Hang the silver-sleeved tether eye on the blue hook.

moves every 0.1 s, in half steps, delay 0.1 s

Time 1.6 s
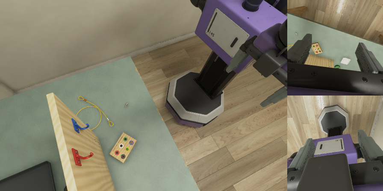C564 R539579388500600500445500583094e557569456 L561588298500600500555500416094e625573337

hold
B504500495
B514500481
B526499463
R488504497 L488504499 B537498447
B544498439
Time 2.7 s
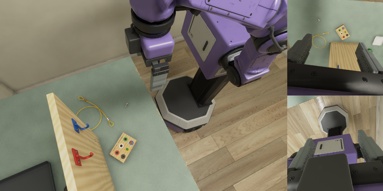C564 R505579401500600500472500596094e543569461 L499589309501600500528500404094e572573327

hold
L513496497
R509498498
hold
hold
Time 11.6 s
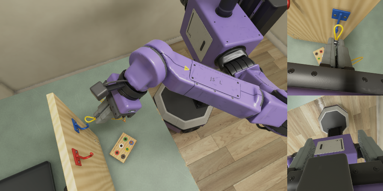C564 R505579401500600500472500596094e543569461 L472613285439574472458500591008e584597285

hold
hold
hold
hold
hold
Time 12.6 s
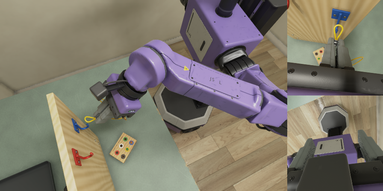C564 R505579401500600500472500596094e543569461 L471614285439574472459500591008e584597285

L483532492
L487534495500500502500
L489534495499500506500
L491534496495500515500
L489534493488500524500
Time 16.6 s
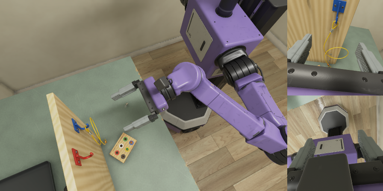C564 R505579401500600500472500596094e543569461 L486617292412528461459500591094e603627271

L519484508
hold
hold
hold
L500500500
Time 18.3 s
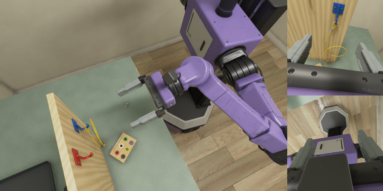C564 R505579401500600500472500596094e543569461 L489615292412528460459500591094e604627271

done
